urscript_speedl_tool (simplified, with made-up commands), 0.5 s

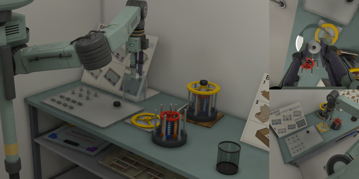R 13 585 1638, 0 100 0, 37 0 93, 29. Camera 827, 1 37 93, 100 -2 0

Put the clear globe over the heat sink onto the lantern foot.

speedl(in_tool([-0.242, -0.056, -0.085, 0.00, 0.00, 0.02]), a=5)
rq_move(210)
